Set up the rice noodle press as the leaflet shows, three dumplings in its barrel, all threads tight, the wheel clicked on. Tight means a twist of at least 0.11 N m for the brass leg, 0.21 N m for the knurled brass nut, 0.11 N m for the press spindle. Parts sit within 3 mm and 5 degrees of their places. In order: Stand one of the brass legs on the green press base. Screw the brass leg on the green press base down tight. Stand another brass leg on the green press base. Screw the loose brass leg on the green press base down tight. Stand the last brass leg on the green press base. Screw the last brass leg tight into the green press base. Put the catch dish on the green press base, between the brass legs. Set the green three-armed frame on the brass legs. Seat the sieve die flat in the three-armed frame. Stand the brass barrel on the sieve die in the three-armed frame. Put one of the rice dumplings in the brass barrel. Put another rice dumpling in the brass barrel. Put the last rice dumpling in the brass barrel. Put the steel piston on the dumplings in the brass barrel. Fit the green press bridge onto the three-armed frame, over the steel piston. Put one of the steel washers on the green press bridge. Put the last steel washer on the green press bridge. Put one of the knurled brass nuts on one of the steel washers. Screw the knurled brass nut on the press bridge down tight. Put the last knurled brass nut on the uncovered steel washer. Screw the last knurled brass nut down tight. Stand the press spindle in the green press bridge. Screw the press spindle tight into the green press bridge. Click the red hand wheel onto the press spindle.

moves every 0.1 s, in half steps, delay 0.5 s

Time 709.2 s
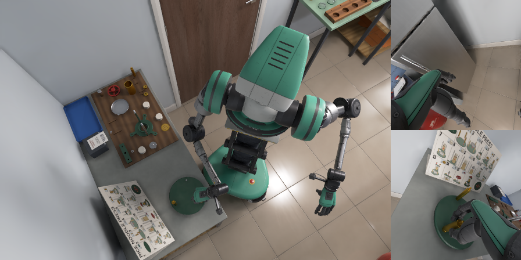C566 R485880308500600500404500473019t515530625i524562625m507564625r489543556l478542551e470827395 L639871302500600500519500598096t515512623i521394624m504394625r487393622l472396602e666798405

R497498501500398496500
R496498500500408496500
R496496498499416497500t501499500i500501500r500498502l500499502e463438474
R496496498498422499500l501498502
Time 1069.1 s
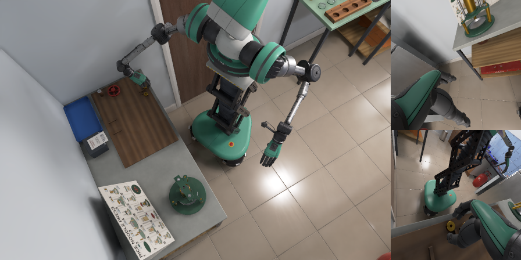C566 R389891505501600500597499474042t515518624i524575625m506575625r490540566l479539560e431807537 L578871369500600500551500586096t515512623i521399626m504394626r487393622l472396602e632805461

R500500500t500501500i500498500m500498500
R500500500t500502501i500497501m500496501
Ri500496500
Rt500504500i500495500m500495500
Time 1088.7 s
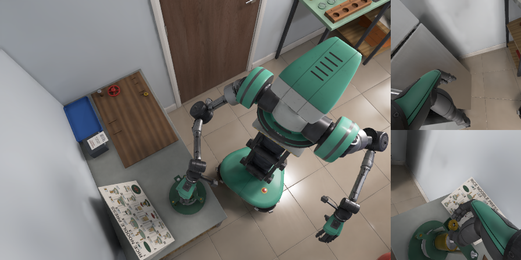C566 R473829308500600501460501408030t514525624i524570625m507570625r491540558l479540553e487807411 L639871271500600500550500586096t515512623i521399626m504394626r487393622l472396602e691805364

R501500498501398498500r500500502l500500502
R501502498501400498500r500500502
R502500501500408500500t501502500i500498500m500498500r500500502l500500502
R502498501500444500500t501508500i500492500m500492500
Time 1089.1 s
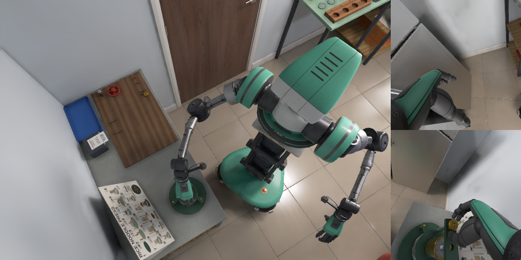C566 R473829308499600500534501406032t514523624i524570625m507571625r490540563l478539556e485801405 L638871271500600500550500586096t515512623i521399626m504394626r487393622l472396602e691805364

Rt501501500i500499500m500499500
R499500502502502501500t500506499i500498499m500498499r500501499l501500500
R498500504500514500500t500499500i500496500m500497500r500501500
R499500502500548500500t500498500i500496500
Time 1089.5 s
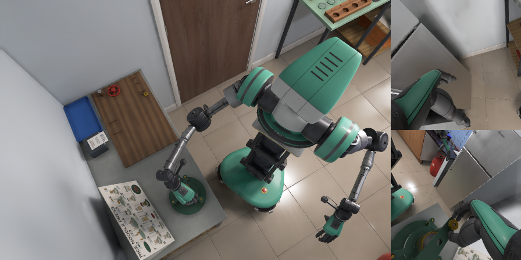C566 R473830308500600500590500455033t514523624i524570625m507571625r490539565l478539558e487791386 L638871271500600500550500586096t515512623i521399626m504394626r487393622l472396602e691805364

R500502500500582500500t500498500i500502500m500501500
R499500502500596500500t501505499i499500499m500500499r500500499
R499500502498600499500t501511498i499498499m499497498r500500497l500500498
R500500500497600501500t501514497i499494499m499494498l500500497
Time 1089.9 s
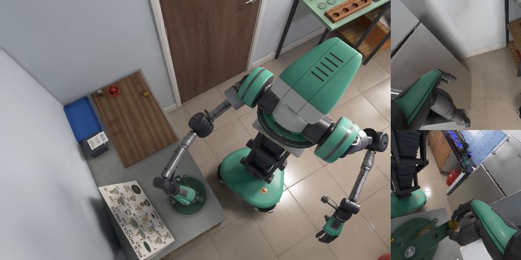C566 R473830308500600500595500468024t515528624i524567625m507567625r490540566l479539559e488790384 L639871271500600500550500586096t515512623i521399626m504394626r487393622l472396602e691805364

R500500500499600502500r500500497
R503500499498600499500t502511497i499492498r500500497l501501497
R503500499498598499500m500495499
R503500499499598502500t503511497r500500497l501501498
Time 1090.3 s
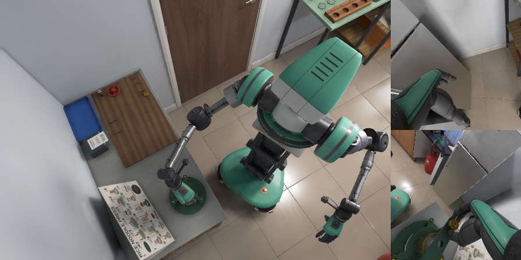C566 R473830308500600501561501421024t515528624i523566625m507566625r490541566l479539559e485801402 L639871271500600500550500586096t515512623i521399626m504394626r487393622l472396602e691805364

R503500499501598503500r500500497l500500498
R501500498500598500500l500500498
R501500498500600500500r499501497l500500498
R501500498501600503500e529506425
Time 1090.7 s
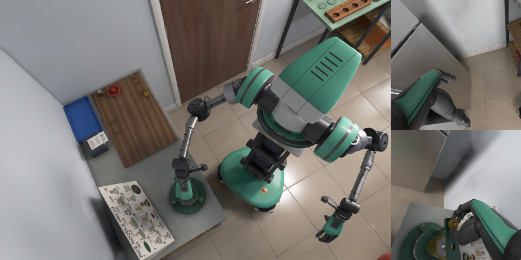C566 R473830308500600500489500401020t514530623i523565625m506564624r491540562l479540555e486805412 L639871271500600500550500586096t515512623i521399626m504394626r487393622l472396602e691805364

R501500498503594503500
R501500498502558501500t503512497r500501499l500501499
R501500498502522501500
hold
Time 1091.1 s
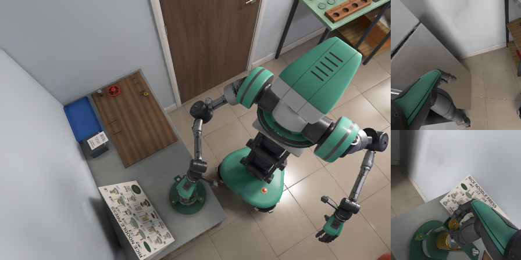C566 R473830308501600499425500434019t514530623i523565625m506564625r491540559l479540553e491810404 L639871271500600500550500586096t515512623i521399626m504394626r487393622l472396602e691805364

Rt504512497r500501499
hold
Rt503509498i499495499m500497499
R501500498500498500500t501503500i500498500m500499500
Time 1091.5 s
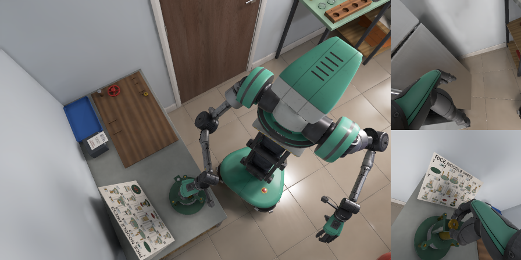C566 R473830308500600499402500482019t514530624i523565625m506564625r490542557l479541551e495810394 L639871271500600500550500586096t515512623i521399626m504394626r487393622l472396602e691805364

R498500499500488500500t500499500i500501500m500501500r500499500
R498500499501454498500t500499500i500501500m500501500
R500498500501420498500t500498500i500502500m500502500
R500498500500404500500t500498500i500503500m500503500e466488572
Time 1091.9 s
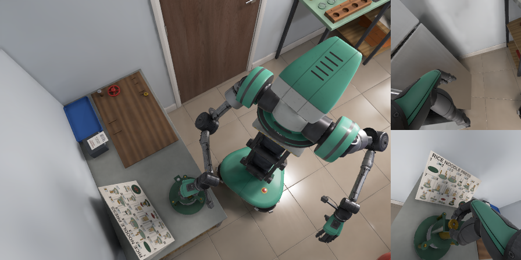C566 R473830308500600500401500483019t514530624i523565625m506564625r490542556l478541551e495810394 L639871271500600500550500586096t515512623i521399626m504394626r487393622l472396602e691805364

R499498502500398500500t500497500i500503500m500504500
R499496502499398497500m500503500
R499494502499400497500t500498500m500502500r500500502l500499501
R498496499499400497500i500501500m500501500r500499504l501498503
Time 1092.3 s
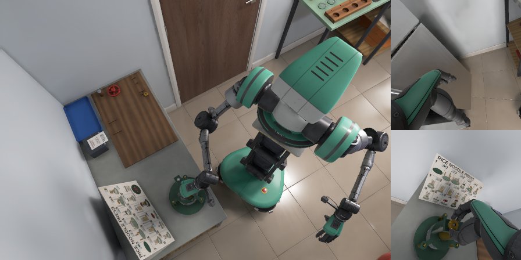C566 R473830308500600500408500460023t514528624i523567625m506565625r490542556l478541551e492810401 L639871271500600500550500586096t515512623i521399626m504394626r487393622l472396602e691805364

R496498498499400497500t501498500m500501500r500499503l500498505
R496500498499400497500r500499506
R498500499499400497500
R500500500499398497500r500500504l501500502
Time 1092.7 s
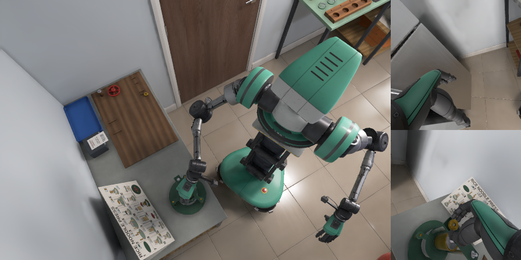C566 R473830308500600501460501408030t514525624i523570625m506569625r490541556l478541551e486805412 L639871271500600500550500586096t515512623i521399626m504394626r487393622l472396602e691805364

R502500501499398497500
R503502499500400500500r500500502l500500502
R500502500500408500500t500502500i500497500m501497500l500500503
R500498500500444500500t500508500i500492500m501492500l500500502
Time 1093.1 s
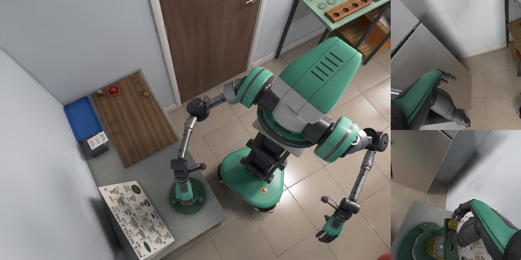C566 R473830308499600501534501406032t515523624i523570625m506570625r490540562l478539556e484800405 L639871271500600500550500586096t515512623i521399626m504394626r487393622l472396602e691805364

R502498501t500501500i500499500m500499500
R499500502502502501500t500506499i500497499m500498499r500500499l500500499
R498500504502514501500t501510497i499496498m499496498r500500497l501500497
R500500500500548500500t501515497i499493499m500493498
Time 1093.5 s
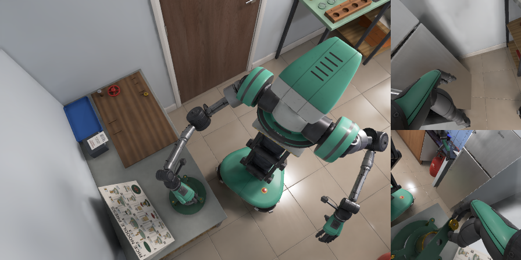C566 R473830308500600500589500455032t515523624i523570625m506570625r490540565l479539558e487791386 L638871271500600500550500586096t515512623i521399626m504394626r487393622l472396602e691805364

R498500499500582500500t501512497i499494499m500493498r500500497l501501497
R497500501499596502500r500500497l501500497
R500500500497600501500
R500500500498600499500i499494498r500500497l500500498
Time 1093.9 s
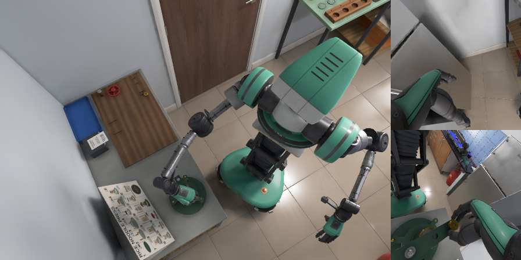C566 R473830308500600500595500468024t515528624i523566625m506567625r490540565l479539559e488790384 L639871271500600500550500586096t515512623i521399626m504394626r487393622l472396602e691805364

R498500499498598499500r499500497l500500498
R500500500500598500500
R500500500500598500500r500501498l500501498
R500502500500598500500
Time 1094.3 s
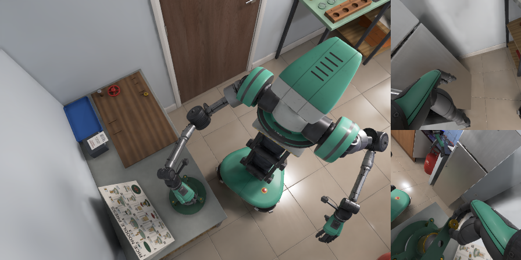C566 R473830308499600501560501420020t515530624i523565625m506566625r491540561l480539555e485800403 L639871271500600500550500586096t515512623i521399626m504394626r487393622l472396602e691805364

R501502498499600502500
R500500500499600502500r499501499l500501499
R500500500502600501500
R498502499502600501500e527506425
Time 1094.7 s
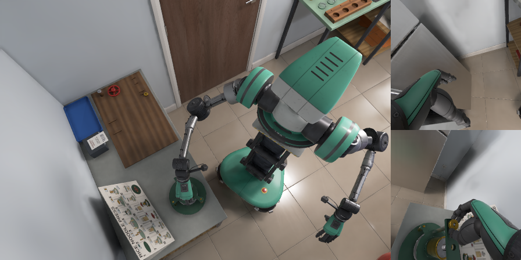C566 R473830308500600501490501401020t515530624i524565625m507565625r490540558l479539553e485804413 L639871271500600500550500586096t515512623i521399626m504394626r487393622l472396602e691805364

R500500500502592501500t501508498i499496499m500495498r500501499l500501500
R500500500502556501500t500503500i500499500m500499500r501500500l501500500
R500500500502512501500t500499500i500501500m500501500l500499500
R499500502502460501500i500502500m500501500r500499501l500499500
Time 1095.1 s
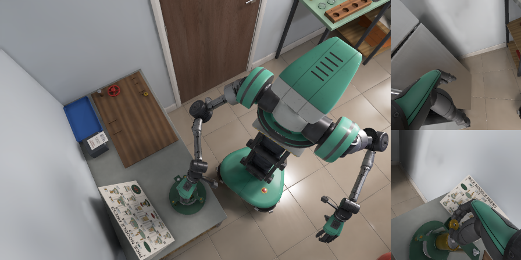C566 R473830308500600499425500434020t515530624i524565625m507565625r490541557l479541551e490809404 L639871271500600500550500586096t515512623i521399626m504394626r487393622l472396602e691805364

R499500502503418499500t501499500i500502500m500502500
R498498504501402498500t500498500i500503500m500503500
R499496502499398497500t500498500m500503500
R497496501499398497500i500502500
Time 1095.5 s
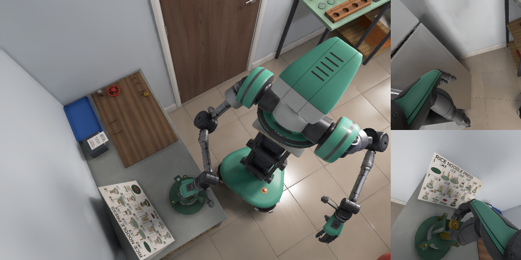C566 R473830307500600499402500481022t515529624i524565625m507566625r490541556l479541551e494809395 L639871271500600500550500586096t515512623i521399626m504394626r487393622l472396602e691805364

R498496499498398499500t500498500i500502500m500501500r500500503l500500503
R498496499498400499500t500498500m500501500r500499504l501499503
R498498499499400497500t500498500i500502500l501499506
R498498499499400497500t500498500r500500505
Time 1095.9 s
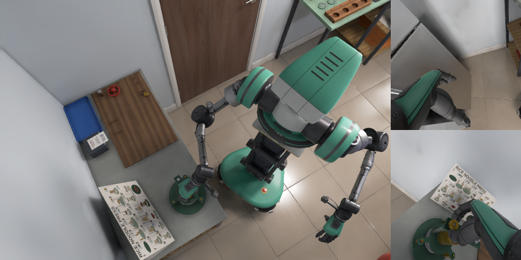C566 R473830308500600501429501430026t515527624i524567625m507569625r490541557l478541551e488807408 L639871271500600500550500586096t515512623i521399626m504394626r487393622l472396602e691805364

R500500500499398497500
R500500500499398497500r500501503l500500502
R501500498499400497500r500500502l500500502
R501502498499400497500r500500502
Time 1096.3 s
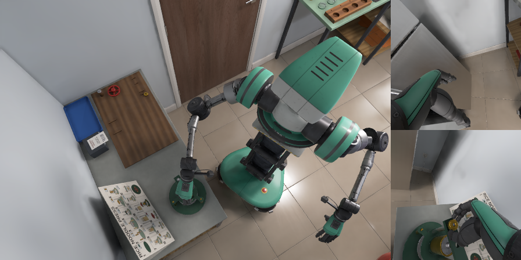C566 R473830308499600502497502400031t515525624i524570625m507570625r490540560l478540554e484802411 L639871271500600500550500586096t515512623i521399626m504394626r487393622l472396602e691805364

R501500498500406500500t500502500i500499500m500497500
R502498501500442500500t500507500i500493500m500492500
R502498501502484501500t500505500i500494500m500496500
R499500502502504501500t500504499i500499500m500499499r500500499
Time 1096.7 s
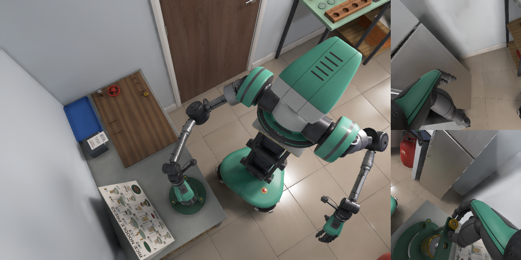C566 R473830308499600501567501426033t515523624i524571625m507571625r490540564l479539558e485796397 L638871271500600500550500586096t515512623i521399626m504394626r487393622l472396602e691805364

R499498502500514500500t500508498i499499499m500497498r500500497l500500498
R500500500500546500500t501513497i499497499m499495498l501500497
R500500500500582500500t501511497r500500497
R500500500500598500500t501511497i500496499m499494498r500500497l501501498e480546600
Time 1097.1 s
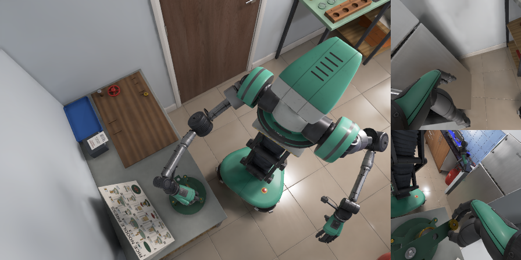C566 R473830308500600500596500471025t515527624i524567625m507566625r490540566l479539559e488789383 L639871271500600500550500586096t515512623i521399626m504394626r487393622l472396602e691805364

R500500500497600501500i500495499m500493498r500500497l500500498
R500500500497598501500r500500497l500500498
R500500500498598499500r500500497l500500498
R501500498498598499500
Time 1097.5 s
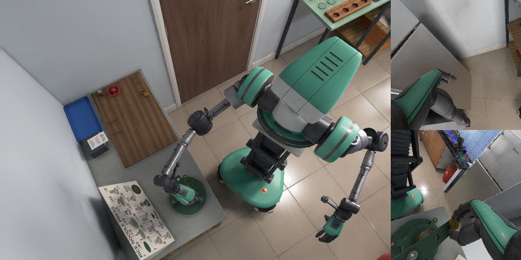C566 R473830308500600501585501448021t515530623i523565624m506566624r490540563l479539557e485795393 L638871271500600500550500586096t515512623i521399626m504394626r487393622l472396602e691805364

R501500498500598500500r500501497l500501498
R500500500500600500500
R501500498500600500500
R501502498500600500500t501511497r499501499l500501498
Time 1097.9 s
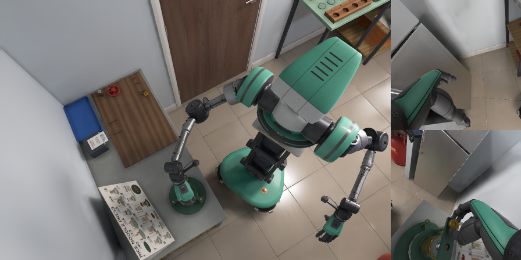C566 R473830308499600501527501404020t515530623i524565625m506566625r490540560l479540555e484801411 L639871271500600500550500586096t515512623i521399626m504394626r487393622l472396602e691805364

R500502500502600501500
R500500500502600501500
R500500500502594501500r500502499
R500500500502558501500
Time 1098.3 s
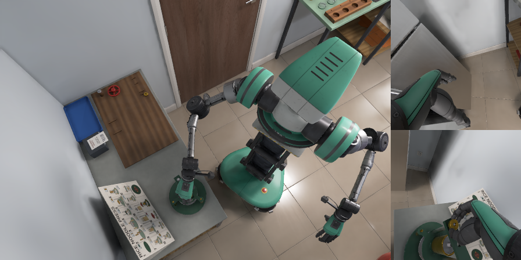C566 R473830308500600500454500411020t515530623i524565625m506565625r491541557l479541552e486804411 L639871271500600500550500586096t515512623i521399626m504394626r487393622l472396602e691805364

R500500500504520502500
hold
hold
hold
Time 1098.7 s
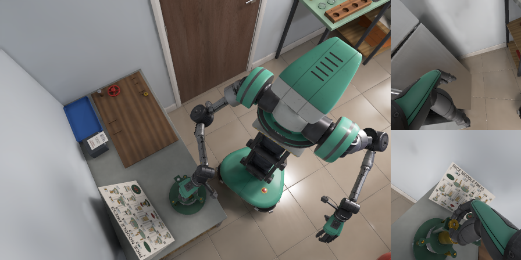C566 R473830308500600499406500466020t515530623i524564625m506565625r490542556l478542551e492808397 L639871271500600500550500586096t515512623i521399626m504394626r487393622l472396602e691806364

hold
hold
Rt501507499i499498500m500496499
R499500502500490500500t500501500i500499500m500499500
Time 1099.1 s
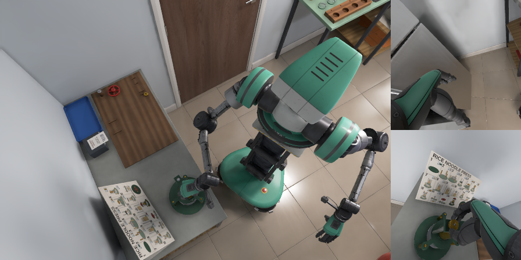C566 R473830308500600500402500482020t515530623i524564625m506565625r490543556l478542551e493808394 L639871271500600500550500586096t515512623i521399626m504394626r487393622l472396602e691805364

R499500502500456500500t500499500i500501500m500501500
R499500502501420498500t500499500i500501500m500502500
R499498502499402497500t499498500i500503500m500503500
R497496501499398497500t499498500i500503500m500503500
R499496502499400497500
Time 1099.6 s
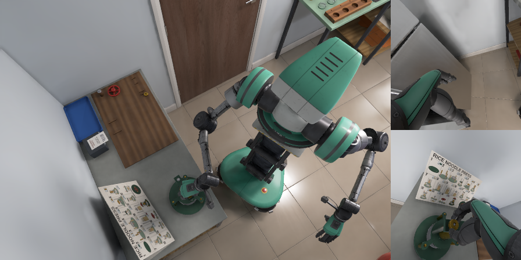C566 R473830308500600500402500481021t515529624i524565625m506566625r490543556l478542551e493808395 L639871271500600500550500586096t515512623i521399626m504394626r487393622l472396602e691805364

R500496500498400499500t500498500m500502500r500499501l500500501
R498498499498400499500t500498500i500501500r500498504l500499504
R498498499499400497500t500498500i500502500l501497504
R498498499499400497500t500498500r500498506l500499504
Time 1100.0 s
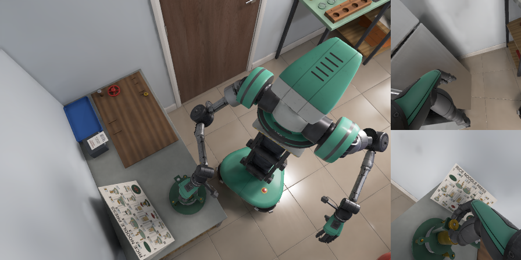C566 R473830308500600501429501430026t515527624i524567625m506568625r490543556l478542551e487806409 L639871271500600500550500586096t515512623i521399626m504394626r487393622l472396602e691805364

R498500499499398497500r500500504
R501502498499398497500r500500504l500500502
R501502498499400497500r500500502
R501500498500400500500r500500502l500500502
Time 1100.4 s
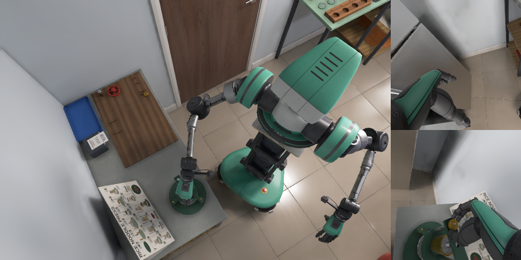C566 R473830308499600502497502400030t515525624i524569625m506570625r490542558l478541553e484801412 L639871271500600500550500586096t515512623i521399626m504394626r487393622l472396602e691805364

R503500499500406500500t500502500i500499500m500497500r500499502l501499503
R502498501500442500500t500507500i500493500m500492500
R502498501502484501500t500502500i500497500m500498500
R499500502502504501500t501504499m500498499l500501500
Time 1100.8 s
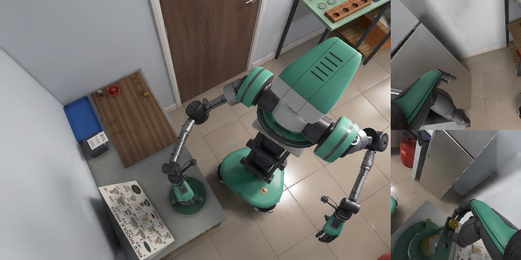C566 R473830308500600500567501426032t515524624i524570625m506570625r490541563l478540556e484796397 L638871271500600500550500586096t515512623i521399626m504394626r487393622l472396602e691805364

R499500502500514500500t501509498i499499499m500498498r500500497l500501498
R497500501500546500500t502513497i499496499m500495498l501500497
R498500499500582500500t501512497r500500497l501500497e478544588
R500500500500598500500i500496499m500494498r500500497
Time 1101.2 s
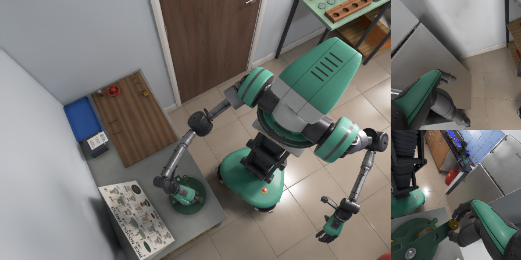C566 R473830307500600500596500471025t515527624i524567625m506566625r490540566l479539559e488789384 L639871271500600500550500586096t515512623i521399626m504394626r487393622l472396602e691806364

R502500501499598502500i499495499r500500497l500500498
R500500500497598501500m499493498r500500497l500500498
R500500500498600499500t501510497r500500497l500500498
R501500498498600499500l500501498
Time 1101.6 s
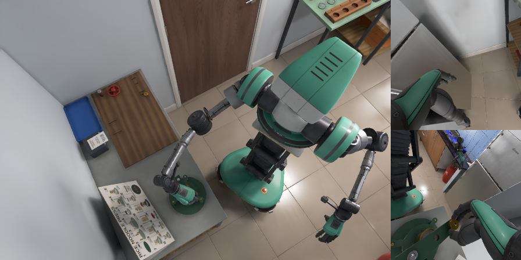C566 R473830308500600501585500448021t515530623i523566624m506566624r490540563l479539557e485794394 L638871271500600500550500586096t515512623i521399626m504394626r487393622l472396602e691805364

R501500498500598500500
R500500500500598500500t500511497i500496499r500501498l500501498
R501500498500598500500
R501500498500600500500
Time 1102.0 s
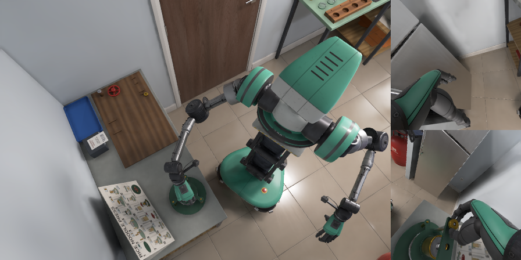C566 R473830308499600501527501404021t515530623i523565625m506565624r490540560l479539554e483800411 L639871271500600500550500586096t515512623i521399626m504394626r487393622l472396602e691805364

R500500500500600500500t501512497r499501499l500501499
R498500499501600503500
R498500499504594502500t501509498m500495498
R500500500502558501500t500503500i500499500m500498500r501500500
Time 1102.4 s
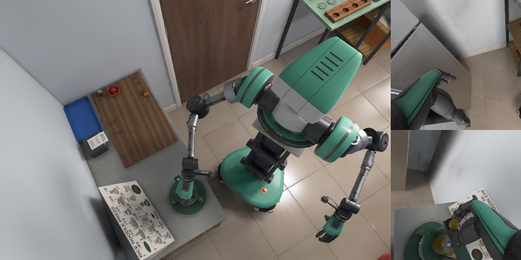C566 R473830308500600500454500411020t515530623i523565625m506565625r491540558l479540552e485804411 L639871271500600500550500586096t515512623i521399626m504394626r487393622l472396602e691805364

R500500500502510501500t500500499i500501500m500501500l500499501
R499500502502458501500t500499500i500502500m500501500e480490533
R498498504503420499500t500499500i500503500m500502500
R498498504501402498500t500498500i500503500m500503500
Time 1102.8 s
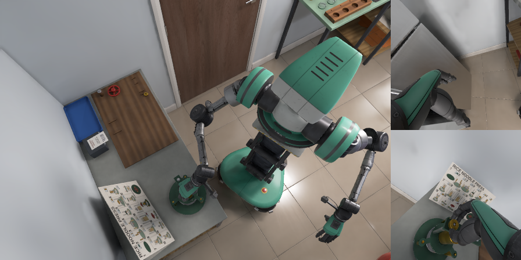C566 R473830308500600499406500466020t515529624i524565624m506565625r490541556l478541551e492807397 L639871271500600500550500586096t515512623i521399626m504394626r487393622l472396602e691805364

R499498502501398498500
R498496499499398497500t500498500m500502500r499499502l501500501
R498496499499398497500
R497496501498400499500t500498500i500501500m500501500r499499506l501498503
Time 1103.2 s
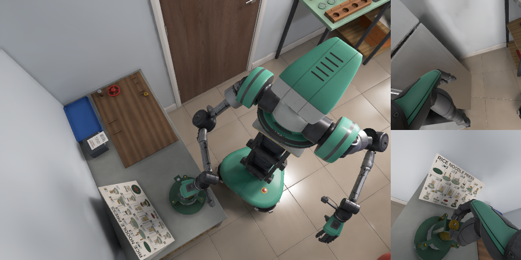C566 R473830307500600500408500461024t515527624i524566625m506566625r491541557l478541552e489806402 L639871271500600500550500586096t515512623i521399626m504394626r487393622l472396602e691805364

R497498501498400499500i500502500m500501500l501498503
R498500499499400497500t501498501i500502501l500499505
R499500497499400497500r500500502
R499500497499398497500m500501500r500500502
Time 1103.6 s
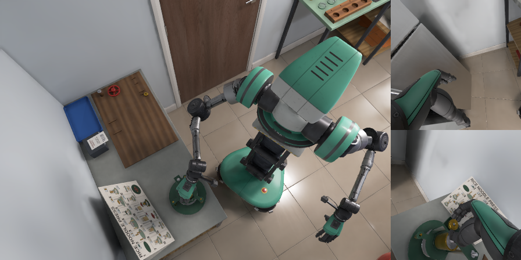C566 R473830308500600501460501408028t514526624i524568625m506569625r491540557l478541552e484802413 L639871271500600500550500586096t515512623i521399626m504394626r487393622l472396602e691805364

R501500498499398497500r500500502l500500502
R501500498501400498500
R502500501500408500500t500504500i500497500m500498500r500501502
R502498501500444500500t500506500i500494500m500492500
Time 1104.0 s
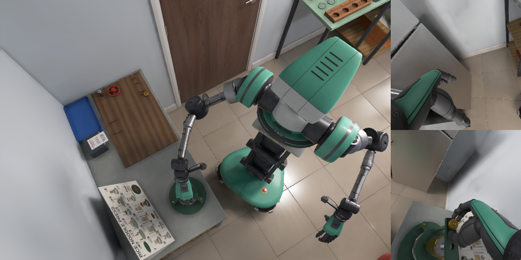C566 R473830308499600501534501406032t515523624i524570625m506570625r490540563l479539557e483798407 L639871271500600500550500586096t515512623i521399626m504394626r487393622l472396602e691805364

Rt500506500m500490500
R499500502502502501500t500505500i500494500m500495500
R499500502502514501500t500501500i500497500m501500500
R499502502500548500500t501507498i500497499m500498499r500500499
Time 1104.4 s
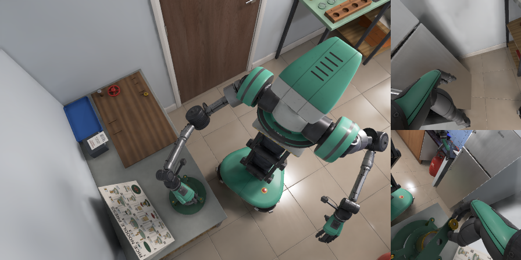C566 R473830308500600500589500455033t515523625i524570626m506571625r490540565l478539559e486790387 L638871271500600500550500586096t515512623i521399626m504394626r487393622l472396602e691805364

R497502501500582500500t502512496i499496498m500495497r500500497l501501498
R499500502500596500500t502516495i499494498m500493497e480542600
R499498502498600499500m500492497r500500497l501501497
R500498500497600501500i499493498r500500497
